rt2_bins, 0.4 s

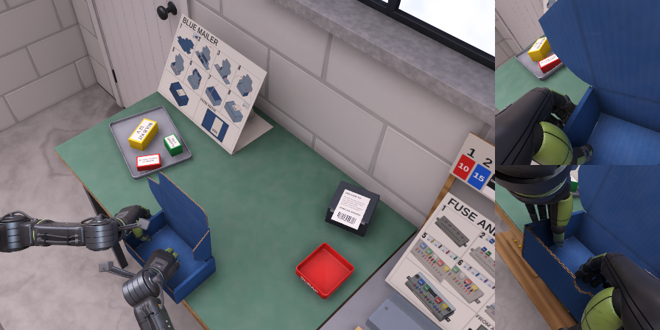R 437 46 867, -5 23 -97, 90 44 6, 76, tips 15 2 125, 21 92 126, 4 93 125, -12 92 121, -28 94 108. L 493 159 882, 28 -16 -95, -62 -78 -5, 31, tips 16 -25 124, 22 -74 125, 4 -68 125, -12 -64 121, -28 -66 109. Base. Camera 236 -541 2012, 43 47 -77, 74 -67 0

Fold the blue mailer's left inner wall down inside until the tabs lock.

0 128 128 128 128 128 128 54 128 128 128 128 128 128 128 127 128 128 128 128 128 128 128 128 129 129 128 128 128 188 128 128 128 128 134 128 128 128 128 128 128 128 128 128 128 128 128 128
